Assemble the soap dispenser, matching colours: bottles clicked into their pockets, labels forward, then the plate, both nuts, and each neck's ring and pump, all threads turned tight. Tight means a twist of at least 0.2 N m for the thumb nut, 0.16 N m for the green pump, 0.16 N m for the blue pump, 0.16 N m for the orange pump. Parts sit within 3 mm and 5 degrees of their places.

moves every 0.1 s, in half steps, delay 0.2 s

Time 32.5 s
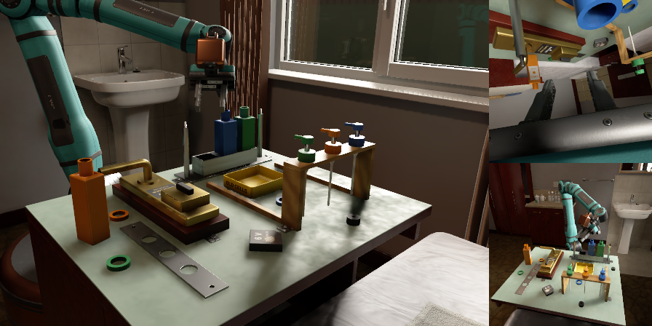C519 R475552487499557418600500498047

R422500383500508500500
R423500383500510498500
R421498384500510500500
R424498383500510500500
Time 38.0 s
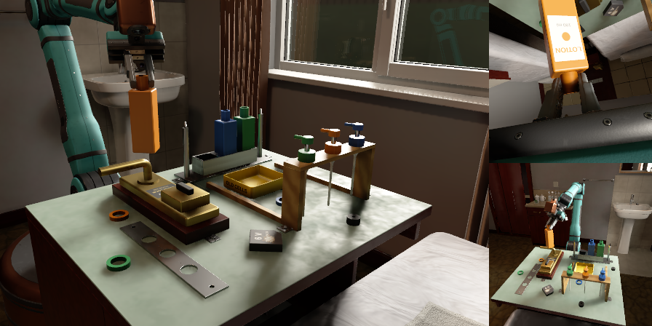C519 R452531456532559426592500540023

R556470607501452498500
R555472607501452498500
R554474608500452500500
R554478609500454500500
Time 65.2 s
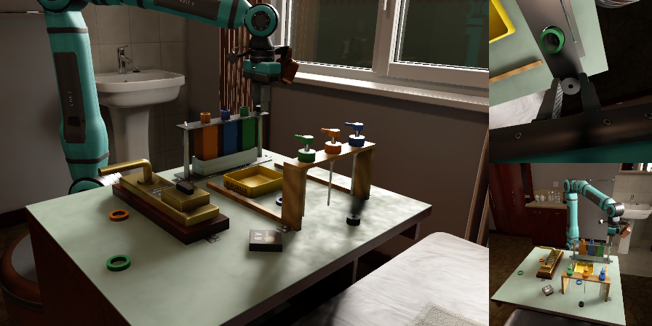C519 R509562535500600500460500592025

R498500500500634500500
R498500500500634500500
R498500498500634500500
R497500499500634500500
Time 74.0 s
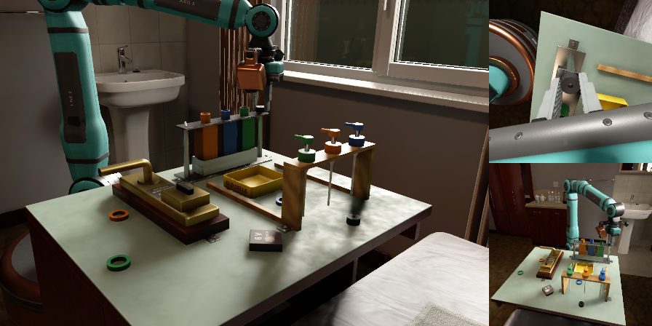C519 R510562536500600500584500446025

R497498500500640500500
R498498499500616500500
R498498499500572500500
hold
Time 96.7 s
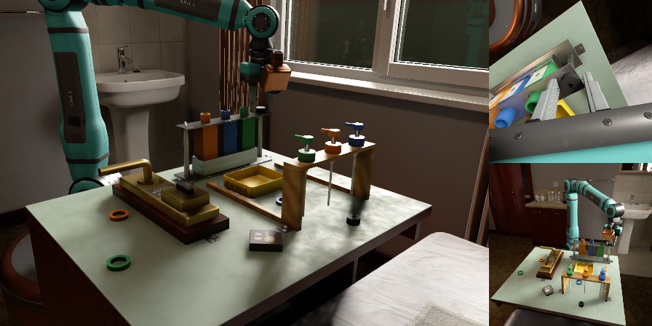C519 R510563535500600500592500539036

R500436496500496500500
R504420486500492500500
R512426466500482500500
R522442446500474500503
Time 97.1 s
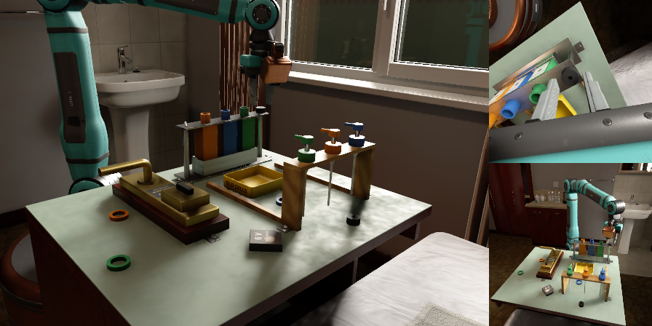C519 R510554535500600500591500541036

R532464429500464500500
R535478417500458500500
R539486412500454500500
R539492408500454500500
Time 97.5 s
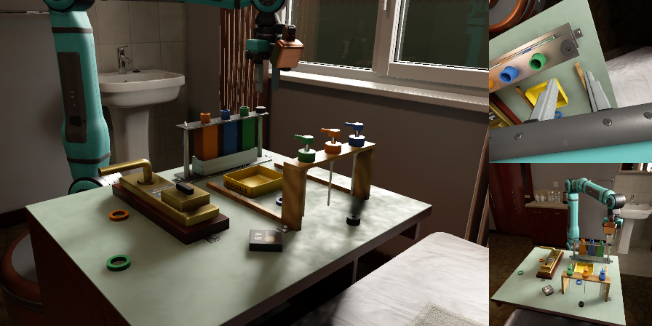C519 R515546524500600500582500557039

R538492408500454500500
R539492408499454499503
R538490409499454499500
R539490409499454498500
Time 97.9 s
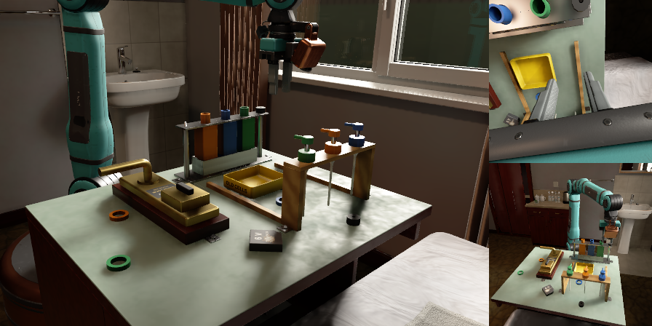C519 R522545509499600500564500577041

R540490408500454500500
R539490408500454500500
R539490407500454500500
R538490407499454498503
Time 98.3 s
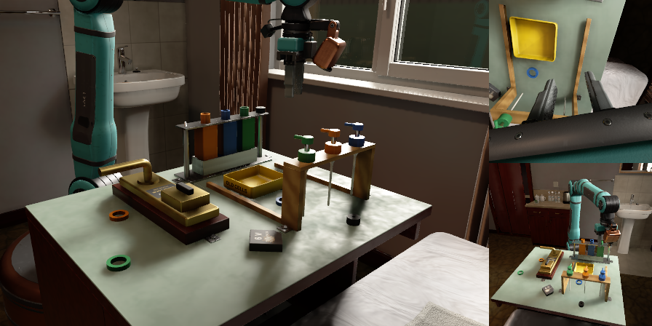C519 R529544493499600500540500591042

R539490409499454498500
R538492408500454500503
R540494408500454500500
R539496407500454500503
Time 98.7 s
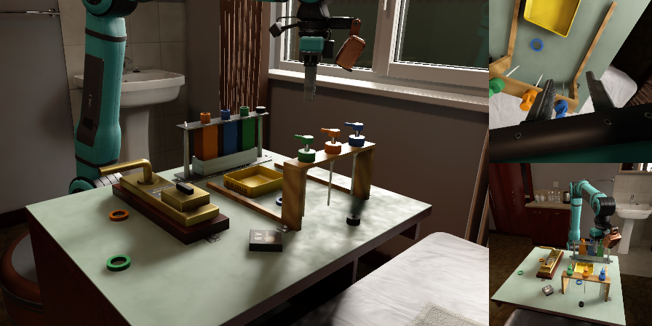C519 R536543477500600501514500599048

R539498409500454498500
R539498408498454500511
R540498408498454500500
R538498408498454500518
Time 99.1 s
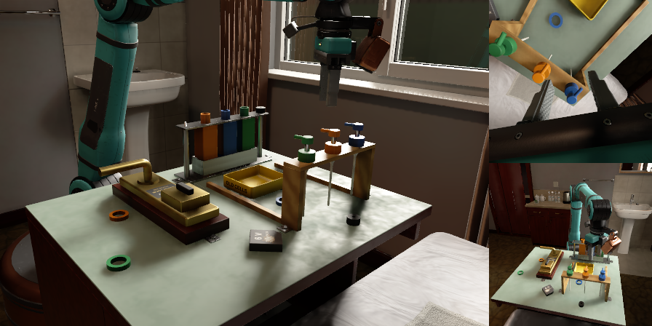C519 R543543462500600501487499599062

R539498408500454500500
R538498409500454500508
R538500409500454500500
R536506415501456498500
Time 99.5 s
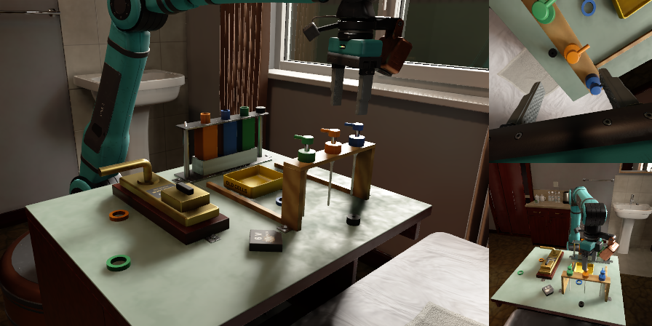C519 R550543446499600500461500592088

R529522430500464500500
R523544446498474499500
R511570469498484499500
R503592485498494499503
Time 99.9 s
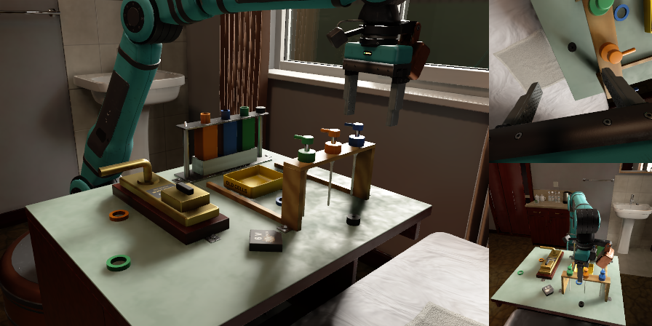C519 R556546433499600500441499581088

R498604496500498500500
R498608499
R497610500
R497608500
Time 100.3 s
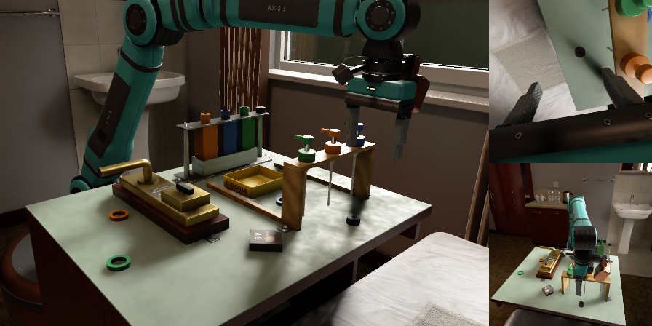C519 R557563431499600500438499579088

R497604500
R497598500
R497578500
R497556500
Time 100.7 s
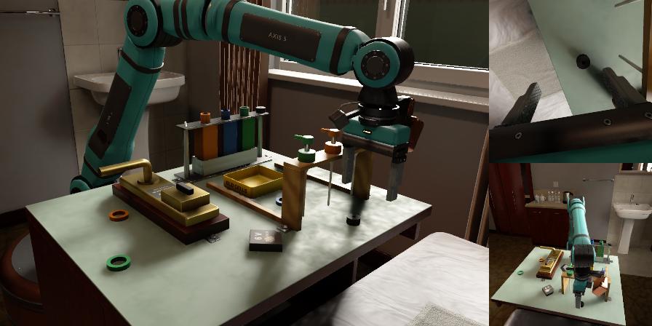C519 R557582431499600500439499579091

R497530500
hold
hold
hold
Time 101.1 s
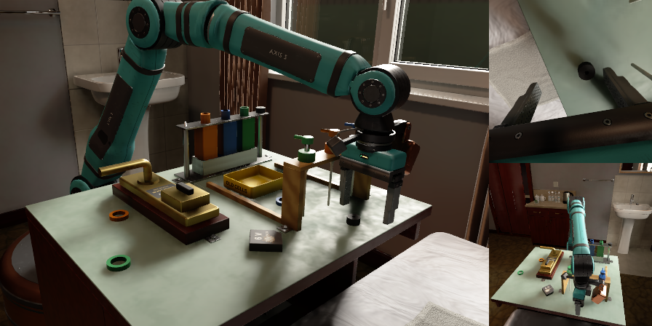C519 R557589431499600500439500579091

hold
R499506502
R499516502500498500500
R500528500
R500534500500498497500
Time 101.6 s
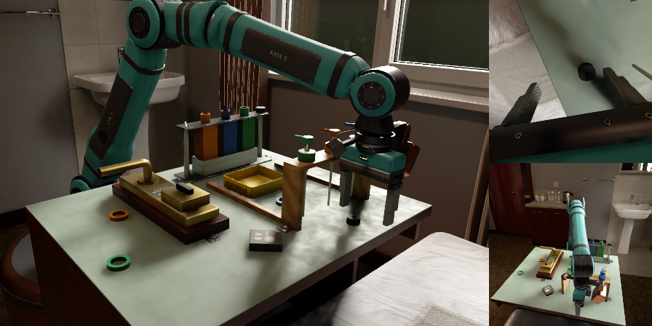C519 R557591431499600500438500579091

R500528500
R497518500
R497508500500500500500
hold
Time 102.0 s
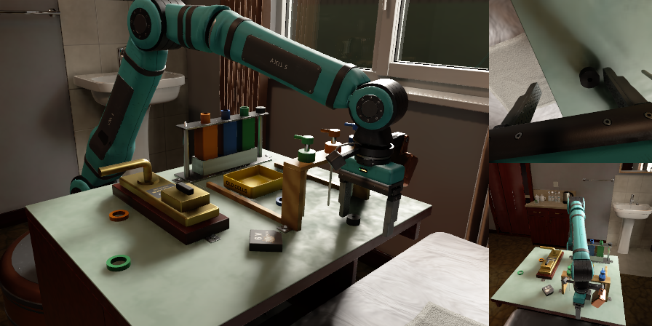C519 R557596431500600500438500578091

hold
R499496502500500500460
R497496500500500500460
R497496500500500500460
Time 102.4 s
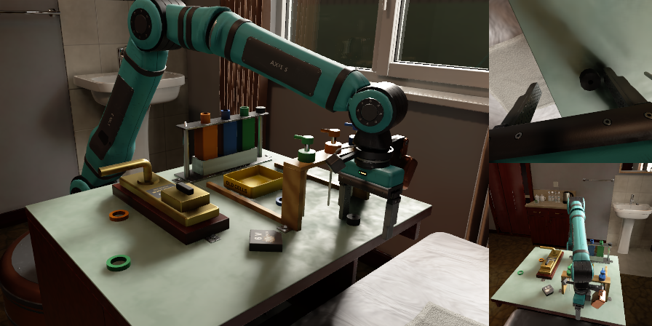C519 R557597431500600500438500578082

R497498500500500500460
R497498500500500500460
R499498502500500500475
hold
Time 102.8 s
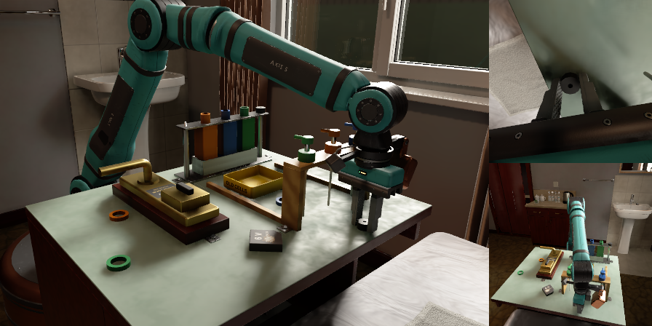C519 R557597431500600500438500578025

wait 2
R497482500
R497462500
R494428501500498500500
R492402504
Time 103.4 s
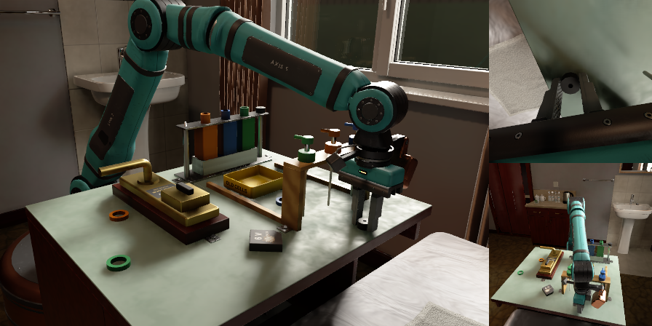C519 R557595431500600500438500578025

R485382509500494500500
R477374515500492500500
R468368520500488500500
R461370525500486500500
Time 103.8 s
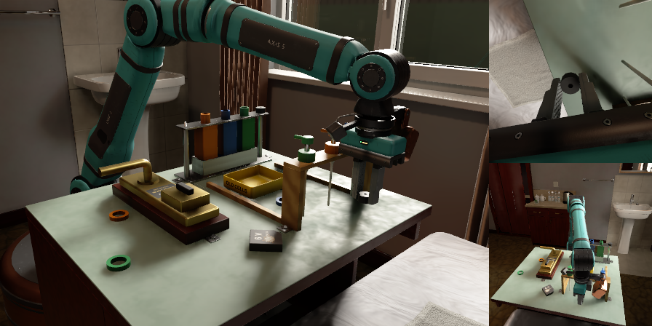C519 R556577433500600500435500576025

R452376530500484500500
R446388535500482500500
R432412545500476500500
R416438555500470500500
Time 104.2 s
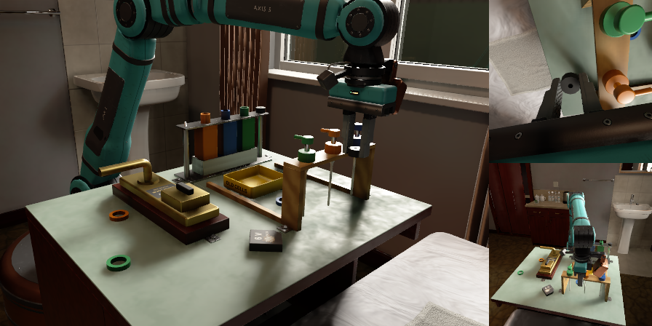C519 R548556437500600500429500570025

R401466564500466500500
R393486571500462500500
R388500574501460502500
R387506576503458501500
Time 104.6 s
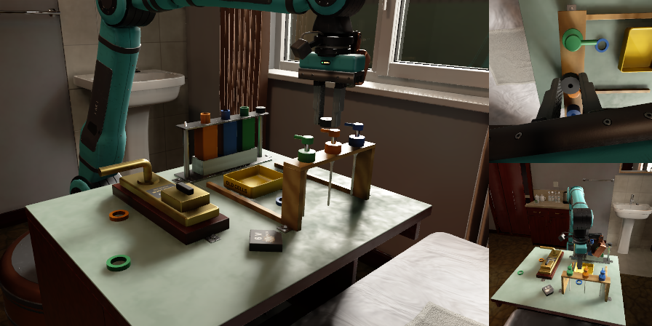C519 R533549447500600499417500556025

R386508575503460501500
R387508574500460500500
R387508577500460500500
R387508577500458500500
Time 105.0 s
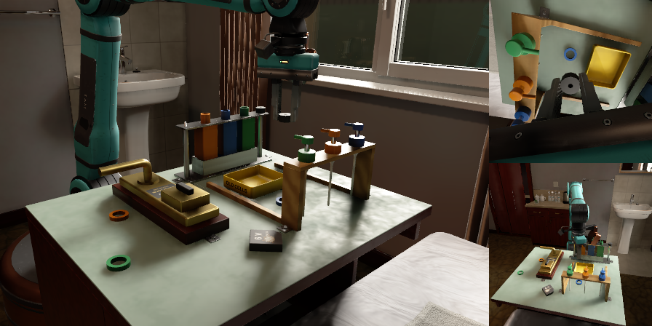C519 R515550460500600500406500534025

R387510575500458500500
R388510575500460500500
R386510575500460502500
R387508576502460502500
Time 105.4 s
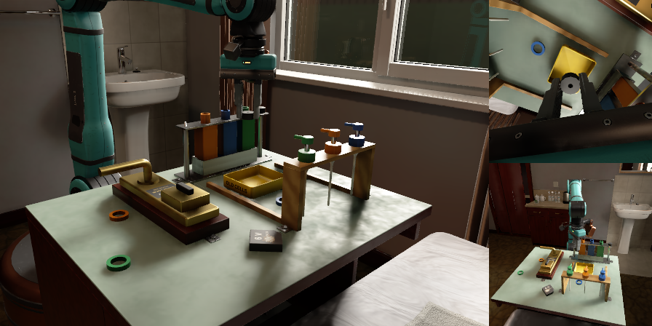C519 R496552473501600500400501510025

R387508577502458502500
R388510576500460500500
R396512572500462500500
R406516563500466500500
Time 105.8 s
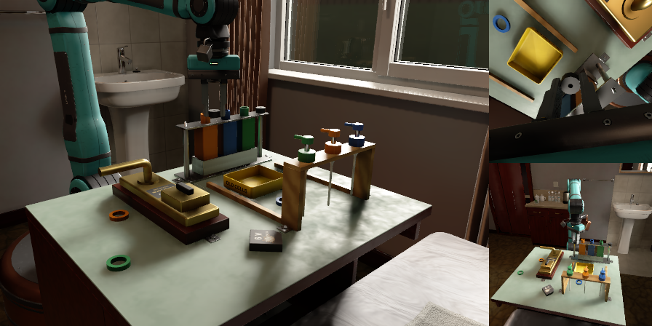C519 R477554485500600500401500486025

R432518545502476502500
R455518530501484502500
R479512515
hold
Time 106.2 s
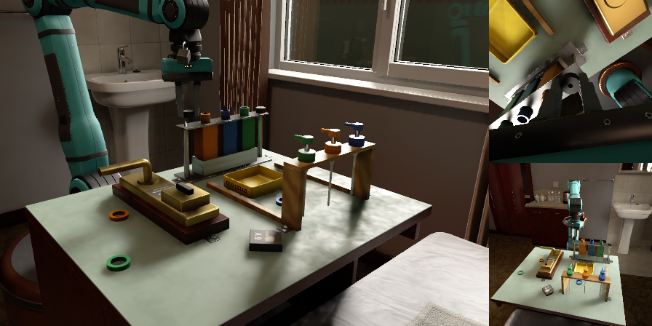C519 R464557494500600500405500470025

hold
R497498501
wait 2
R497500501
R499504502499500497500
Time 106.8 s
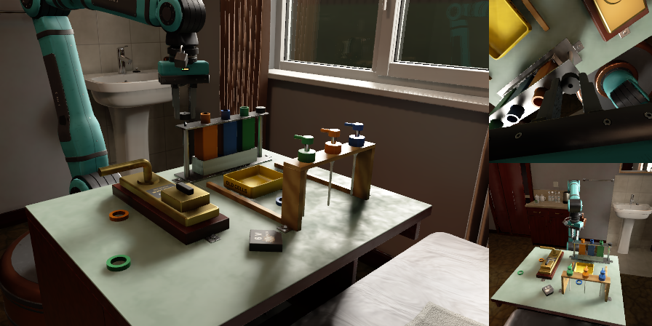C519 R463558495499600500405500469025

R499512502
R499516502
R497516501
R497512501
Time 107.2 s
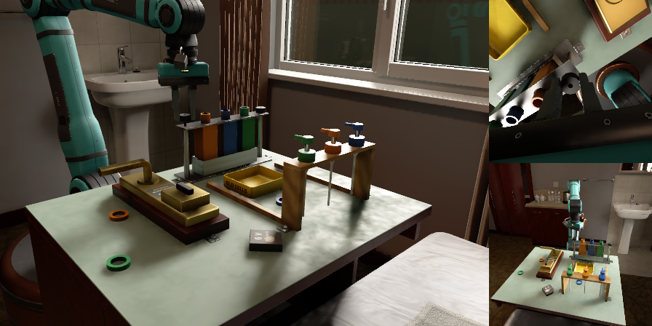C519 R463560495500600500405500469025

R497508501
hold
R497502501
hold
hold
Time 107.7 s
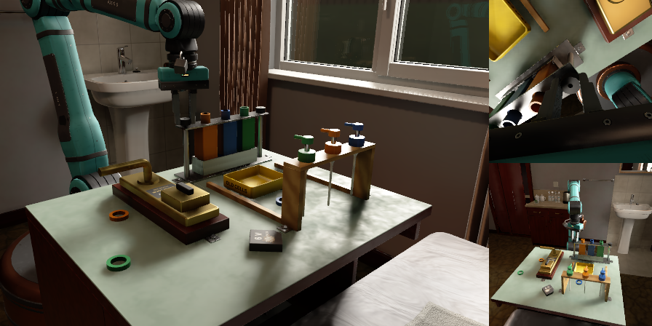C519 R463562495501600500405500469025

R497502501500544500500
R497502501500586500500
R498502501500620500500
R498502502500630500500
R498502500500634500500
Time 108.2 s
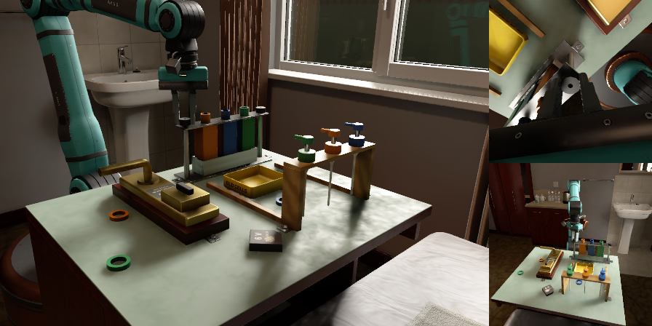C519 R463562495500600500400500506025

R498502500500634500500
R498502501500636500500
R498502501500636500500
R497502500500634500500
